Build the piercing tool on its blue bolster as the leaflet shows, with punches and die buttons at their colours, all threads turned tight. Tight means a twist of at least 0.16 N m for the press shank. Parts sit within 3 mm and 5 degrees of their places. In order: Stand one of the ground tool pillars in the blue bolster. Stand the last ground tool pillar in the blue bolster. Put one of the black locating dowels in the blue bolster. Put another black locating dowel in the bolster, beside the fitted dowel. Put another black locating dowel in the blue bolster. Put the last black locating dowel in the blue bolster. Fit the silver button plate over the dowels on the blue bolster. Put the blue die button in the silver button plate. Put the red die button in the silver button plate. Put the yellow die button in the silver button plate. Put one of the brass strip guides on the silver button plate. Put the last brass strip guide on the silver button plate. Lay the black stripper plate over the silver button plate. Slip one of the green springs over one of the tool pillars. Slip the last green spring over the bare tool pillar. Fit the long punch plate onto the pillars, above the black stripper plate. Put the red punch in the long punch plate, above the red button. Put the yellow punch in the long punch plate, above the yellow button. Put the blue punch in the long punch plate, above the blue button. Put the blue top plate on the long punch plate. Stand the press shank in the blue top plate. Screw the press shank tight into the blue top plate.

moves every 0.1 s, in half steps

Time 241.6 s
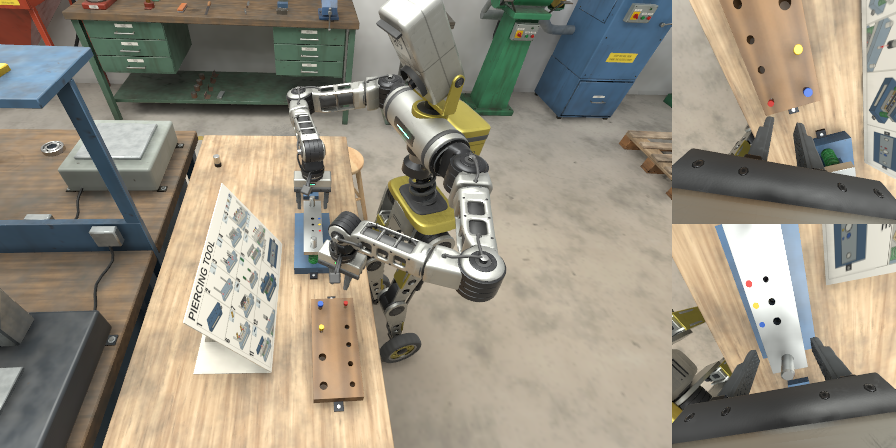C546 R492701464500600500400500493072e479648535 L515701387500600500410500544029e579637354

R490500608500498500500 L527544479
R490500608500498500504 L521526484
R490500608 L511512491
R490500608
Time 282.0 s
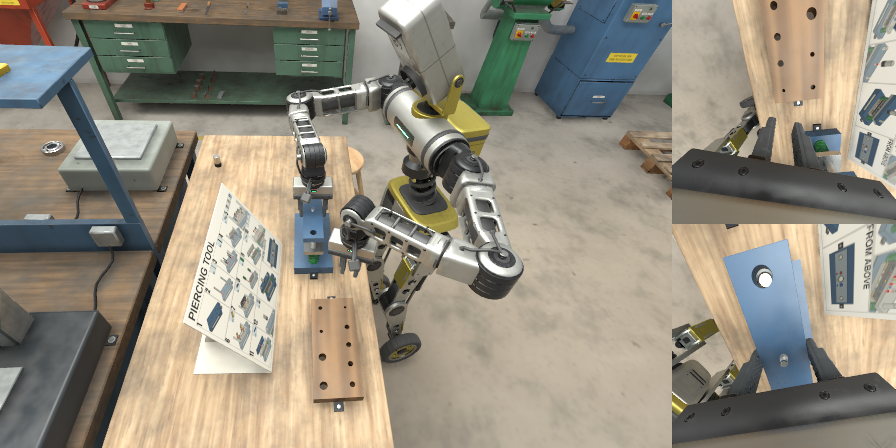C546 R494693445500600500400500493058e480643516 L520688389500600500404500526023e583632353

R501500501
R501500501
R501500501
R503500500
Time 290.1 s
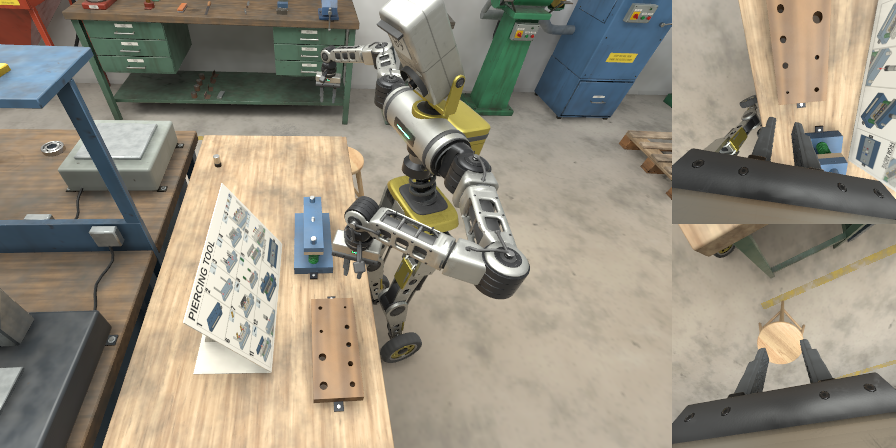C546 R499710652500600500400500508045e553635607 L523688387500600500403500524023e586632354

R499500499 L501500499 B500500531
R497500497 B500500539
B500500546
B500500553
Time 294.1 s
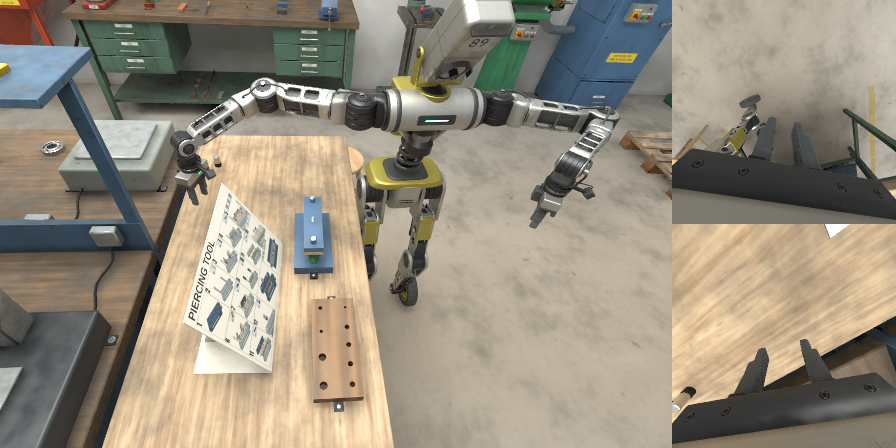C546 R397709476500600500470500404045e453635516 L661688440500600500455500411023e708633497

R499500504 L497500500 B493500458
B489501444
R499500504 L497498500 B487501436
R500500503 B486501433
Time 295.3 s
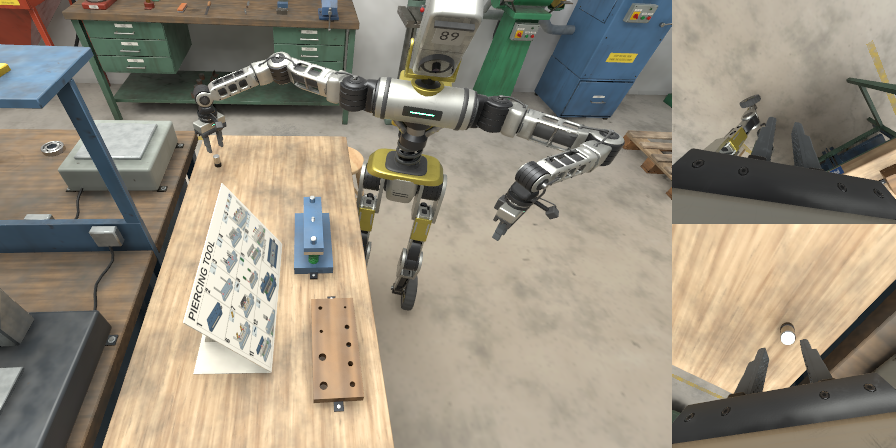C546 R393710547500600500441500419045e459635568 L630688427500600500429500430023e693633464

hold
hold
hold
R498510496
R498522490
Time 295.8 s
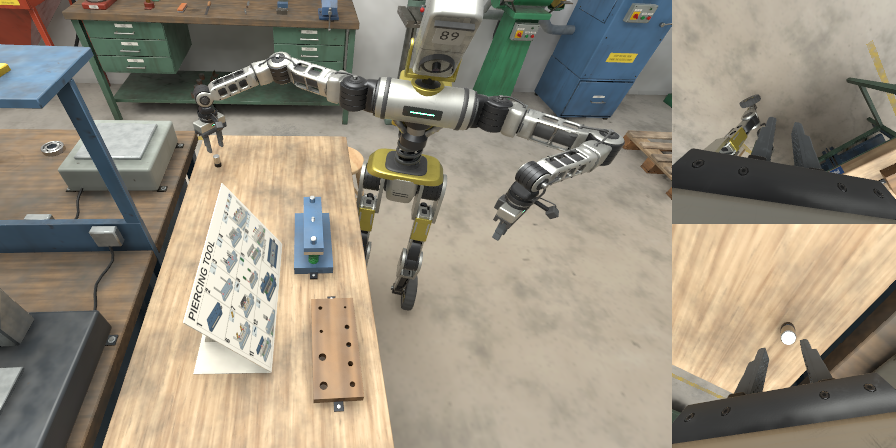C546 R393710547500600500441500419045e459635567 L630688427500600500428500430023e693633464

R497534489
R497538492
R500538494
R500536497
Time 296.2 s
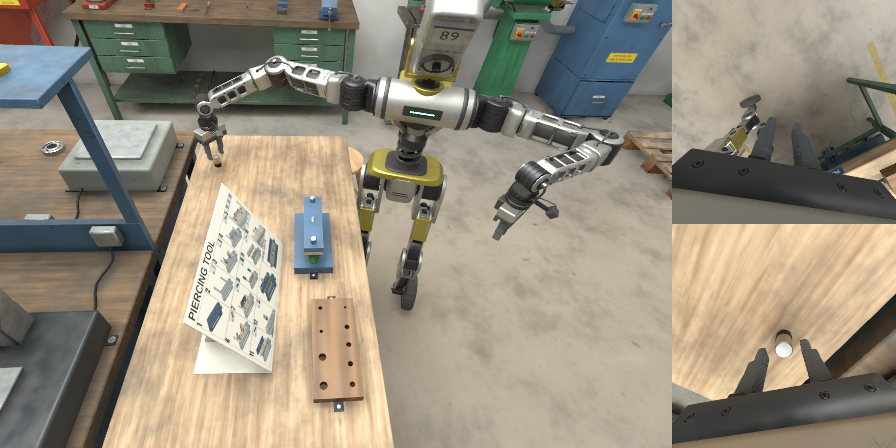C546 R393718545500600500441500419045e457638564 L630688427500600500428500430023e693633464

R500536500
R500536500
R499532501
R500526500
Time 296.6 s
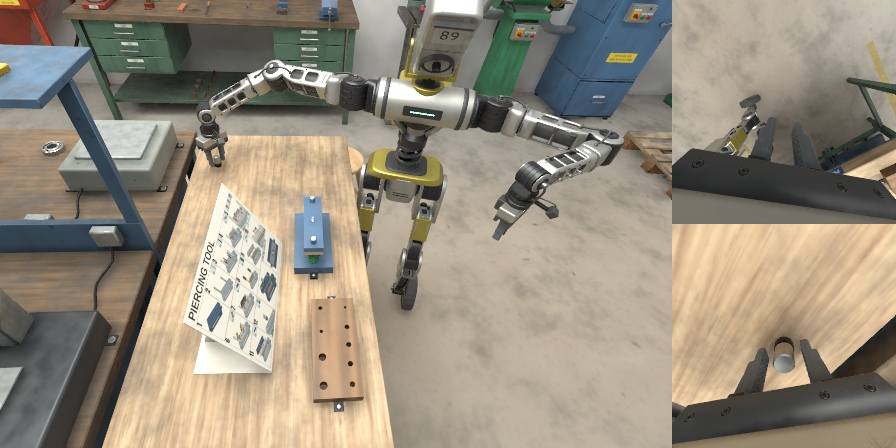C546 R392725545500600500441500419045e456640561 L630688427500600500428500430023e693633464

R500514500
hold
R500500500
R500500500499500501460
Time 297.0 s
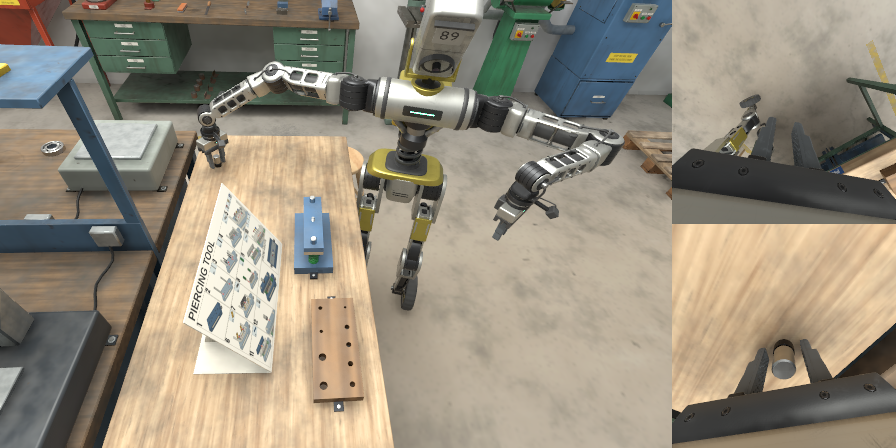C546 R393727545500600500441500419045e455641561 L630688427500600500429500430023e693633464

R500500500499500501460
R500500500500500500460
R500500500500500500490
R500500500500500500490
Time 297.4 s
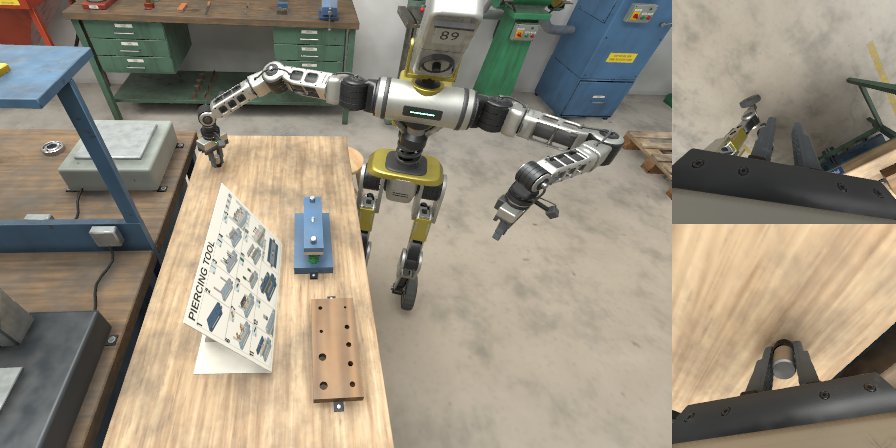C546 R392727545500600500441499419026e456641561 L630688427500600500428500430023e693633464

R500500500500500500490
hold
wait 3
R503488497500498500500
R508474491500496500500
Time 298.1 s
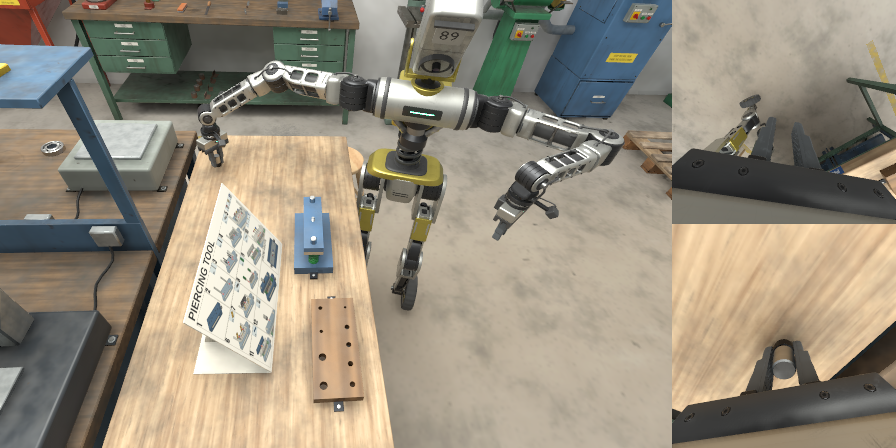C546 R393726544500600500442500419026e456641561 L630688427500600500428500430023e693633464

R526466478500488500500
R542464460500480500500
R558466442500472500500
R569472431500466500500
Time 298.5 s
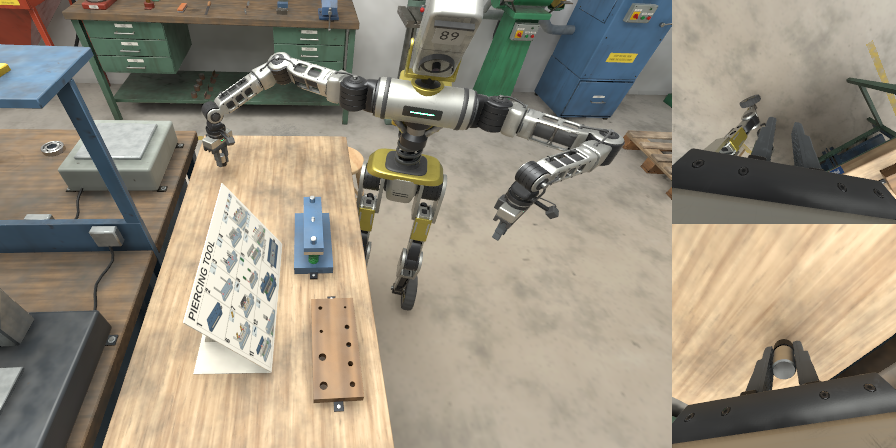C546 R403719535499600500456500410026e460636568 L630688427500600500429500430023e692633464

R575474427501462499500
R576476426500462497500e511494515
R576476426499462499500e507498510
R576476426499462499500
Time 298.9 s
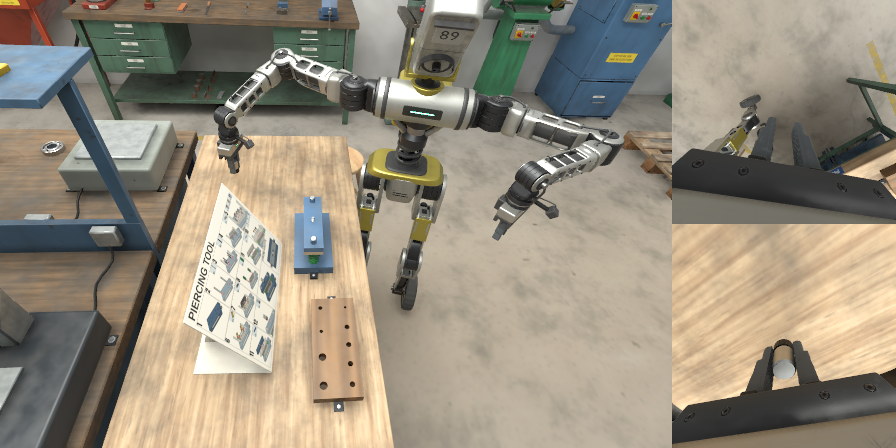C546 R419714519499600500482500402026e462633571 L630688427500600500428500430023e692632464

R576476426501462499500
R576476423500462500500
R576476423500464500500
R578476427499464499500
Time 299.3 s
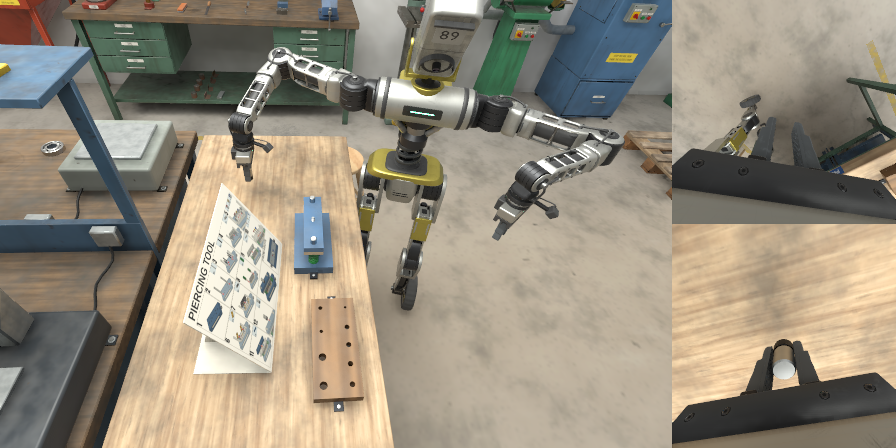C546 R435709503499600500510500400026e460632568 L630688427500600500428500430023e692632464

R576476426500462497500e479508467
R576476426501462499500e476512459
R575476425500462500500
R576476426500462500500
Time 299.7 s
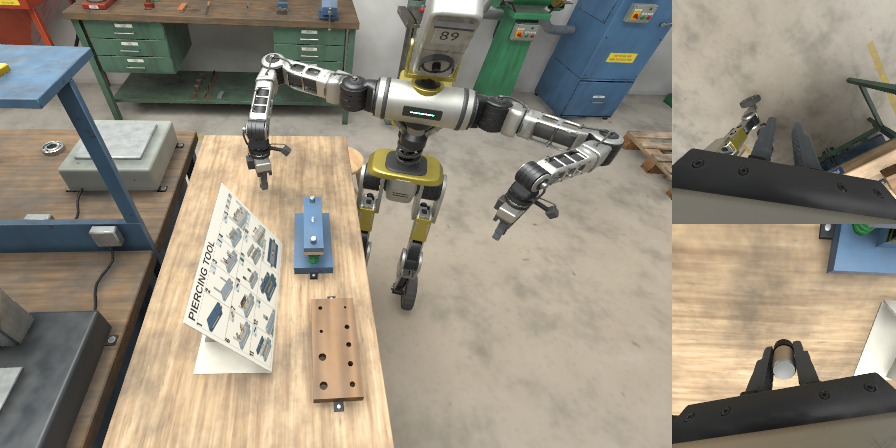C546 R451704487499600500537500407026e455633559 L630688427500600500428500430023e692633464

R576476426499462499500
R576476426499462499500
R575476425500462500500
R577474424500462500500
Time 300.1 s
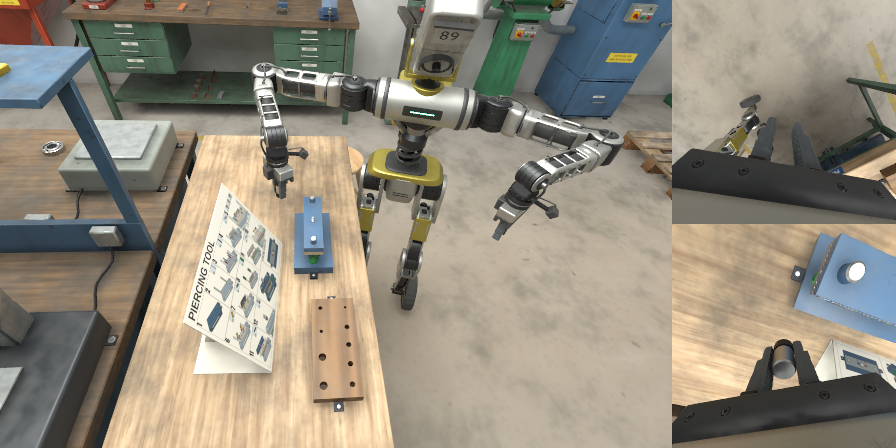C546 R467699472499600500562501421026e449635543 L630688427500600500429500430023e692633464

R577474424500464500500
R576476426500464500500
R575476427499462499500e501500395
R573476429499462499500e510496398
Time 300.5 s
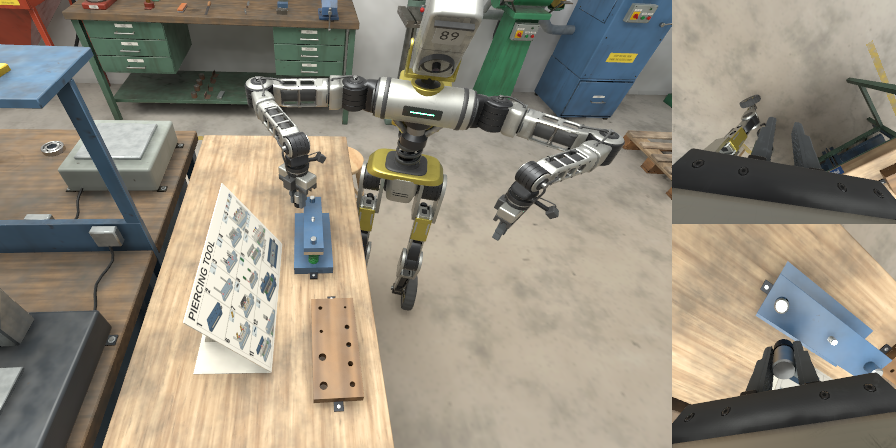C546 R483694456500600500581500441026e448636521 L630688427500600499428500430023e692633464

R565478435500468500500e513492406
R556484445500474500500
R535498465500482500500
R519510482499490499500
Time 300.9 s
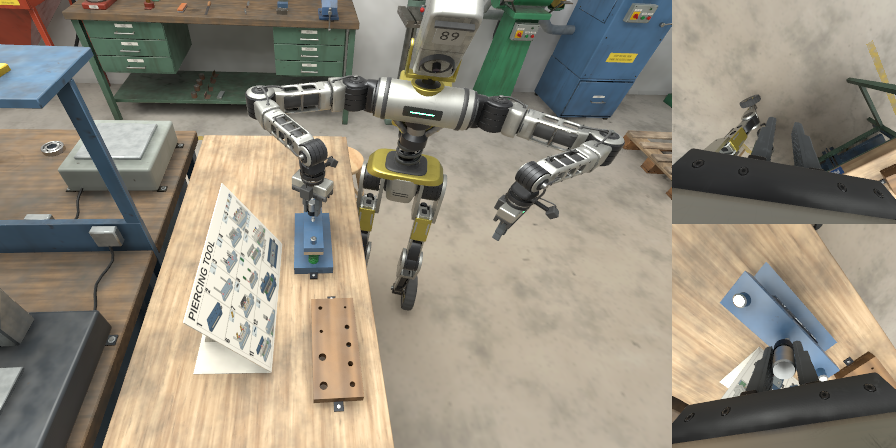C546 R493692446499600500590501456026e451635505 L630688427500600500428500430023e692633464

R508510494
hold
R500500500500500500500
hold
hold
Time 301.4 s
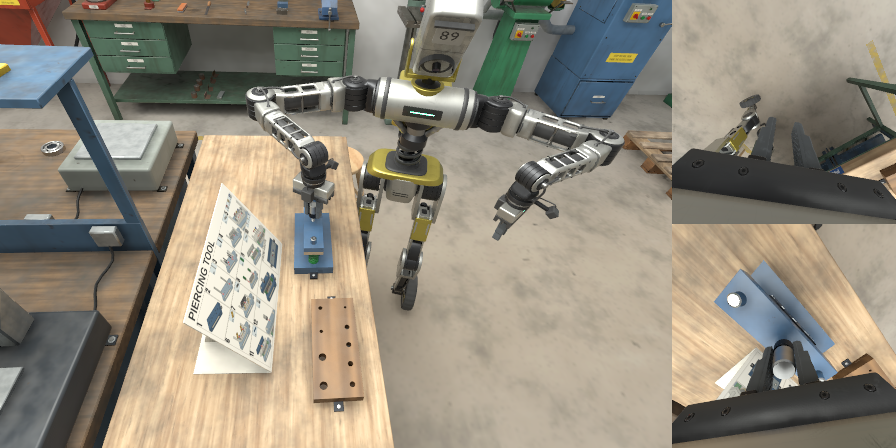C546 R494693445500600500590500457026e451636504 L630688427500600500428500430023e693633464

R499502499
R496506499
R497508500
R497510500
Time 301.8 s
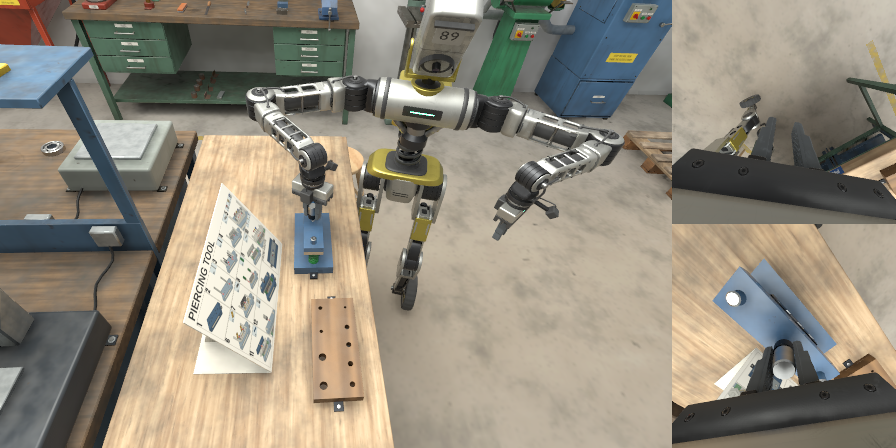C546 R493694445500600500590500457026e451636504 L630688427500600500428500430023e693633464

R500510500
R500510500
R500512500
R497510500
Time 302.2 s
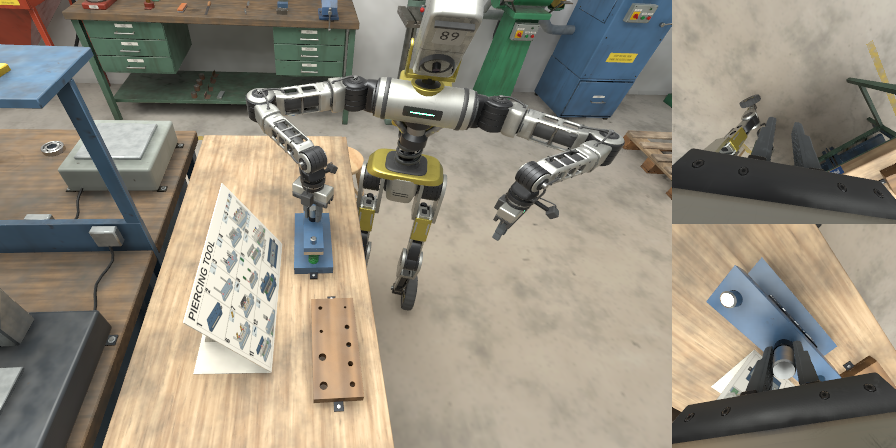C546 R494697445501600500590499457026e451637504 L630688427500600500429500430023e693633464

R496506502
hold
hold
R497504500501544501500
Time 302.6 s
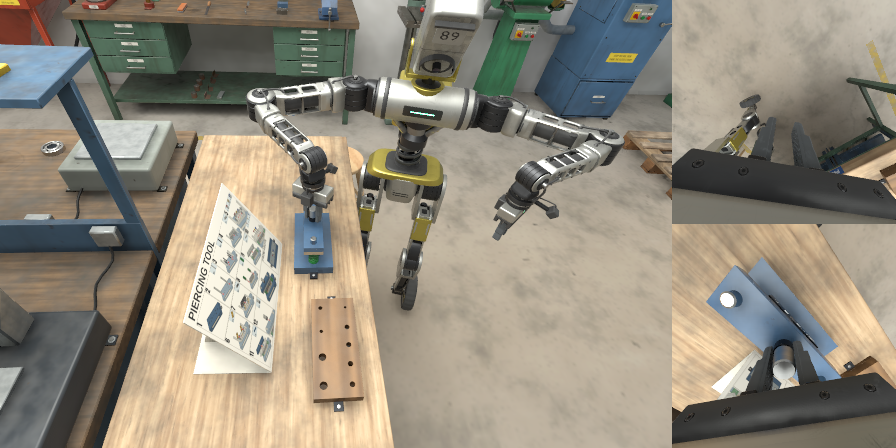C546 R494697445500600500589499454026e451637504 L630688427500600500429500430023e693633464

R497504500501590501500
R497504500500610500500
R497504500500612500500
R497502500501612501500e500496497
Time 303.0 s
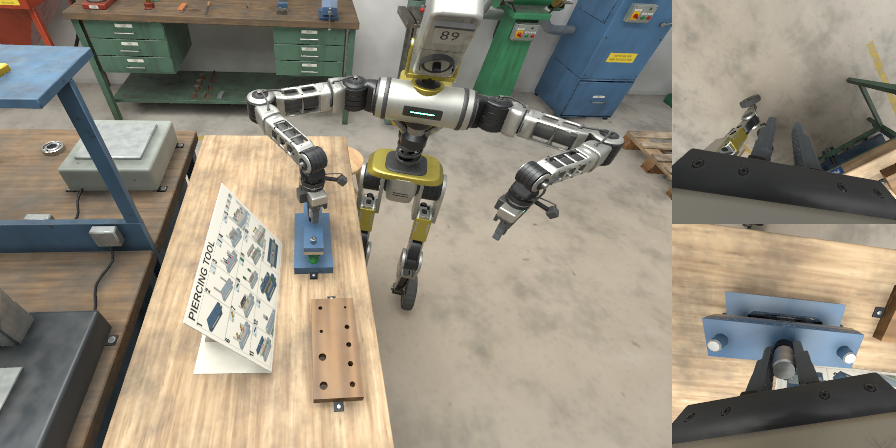C546 R494697445500600499531499405026e451638504 L630688427500600500428500430023e692633464

R497502500500612500500
R497502500500612500500
R499502499500612500500
R499502499500612500500
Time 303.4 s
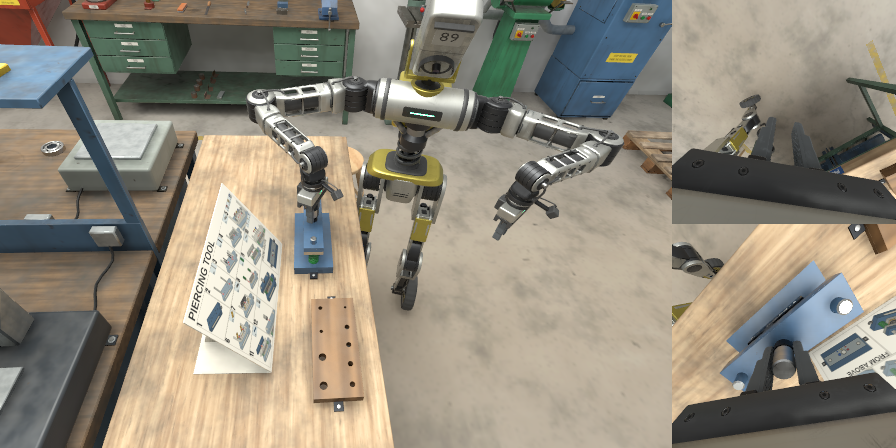C546 R494697445500600500452500412026e451638504 L630688427500600499428499430023e693633464

R499502499500612500500e500498500
R497502497500612500500
R497502497500612500500
R497502497500612500500
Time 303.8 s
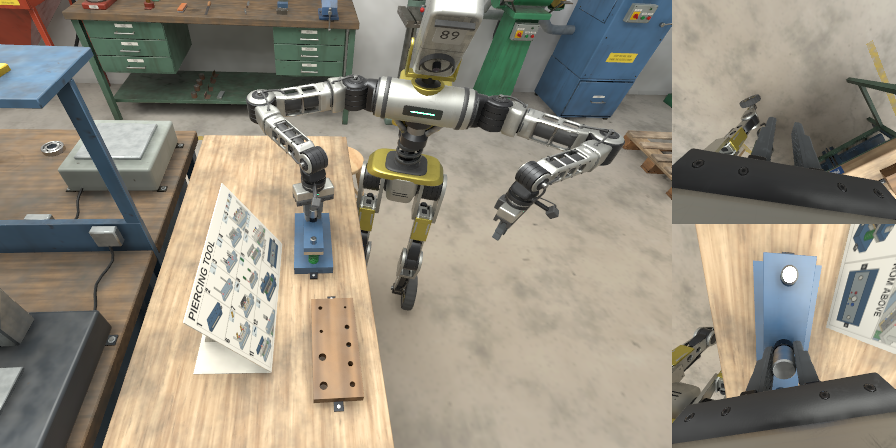C546 R494697446500600500404500474026e451638504 L630688427500600500428499430023e692632464

R497502497500612500500e499498501
R497502497500612500500
R497502497500612500500
R497502497500612500500
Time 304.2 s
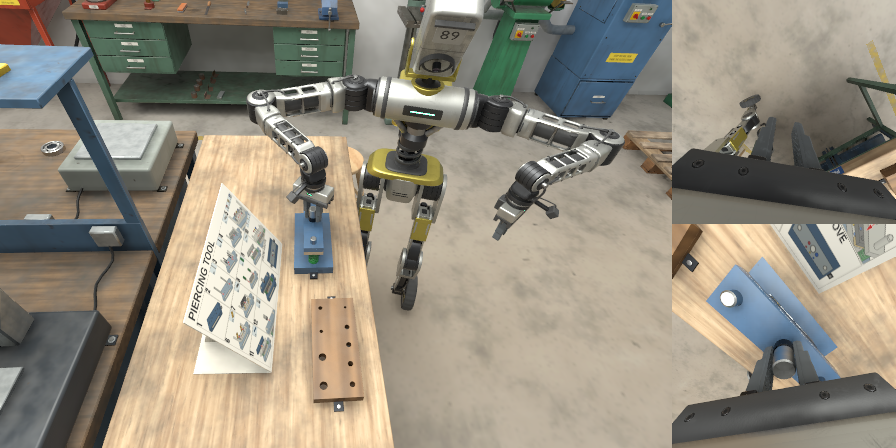C546 R494697446500600500414500551026e451638504 L630688427500600500428500430023e693632464

R494502497500612500500
R494502497499612501500e500498500
R496502499499612501500
R496502499499612501500
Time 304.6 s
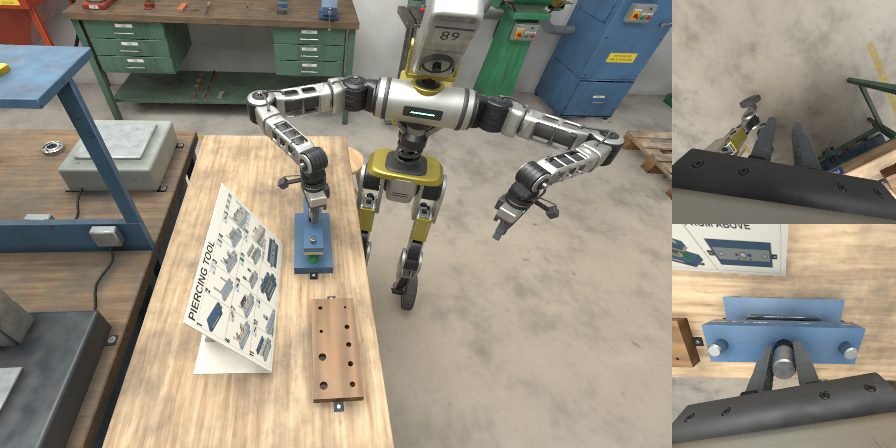C546 R494697445500600500477500597026e451639504 L630688427500600500428500430023e693633464

R496502499499612501500
R496502499499612501500e500498500
R496502499499606501500
R494502500499568501500
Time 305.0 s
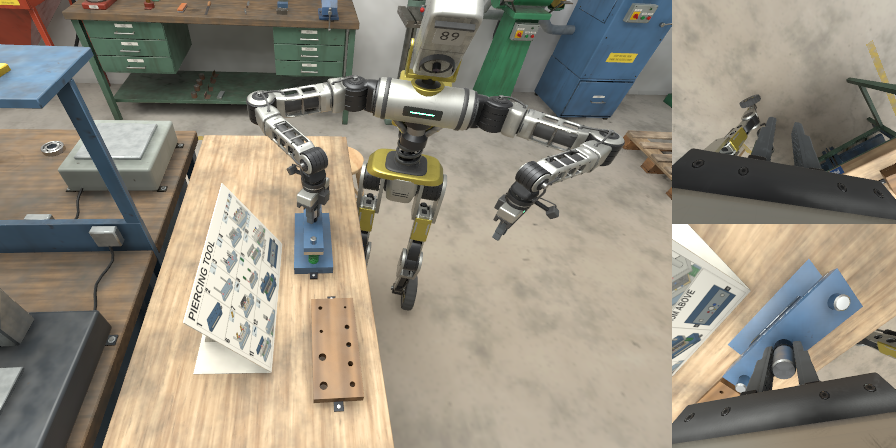C546 R494697445500600500550500586026e451639503 L630688427500600500429500430023e693633464

hold
R494500500499506501500
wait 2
R500500500500500500500
hold
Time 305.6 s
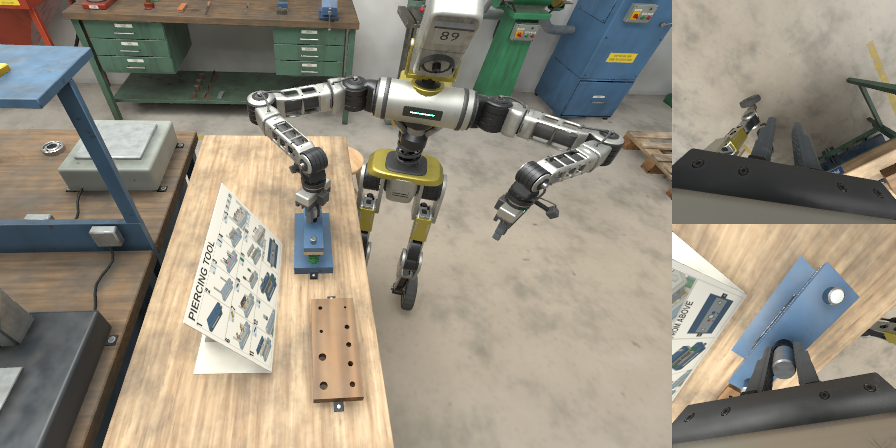C546 R494697445500600500554500584026e451639503 L630688427500600500428500430023e693633464

hold
hold
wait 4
R500498500500500500510
R500500500
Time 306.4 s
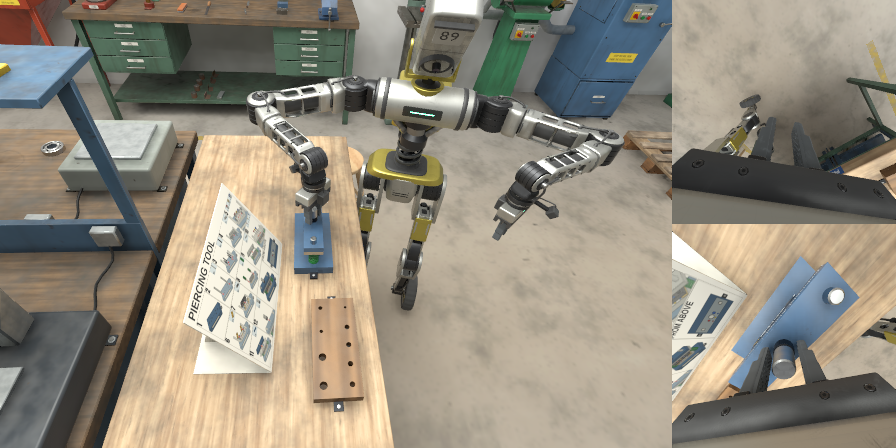C546 R494697445500600500554500584036e451639503 L630688427500600500428500430023e693633464

hold
R500502500500472500500
R497502500500428500500
R496502499500400500500
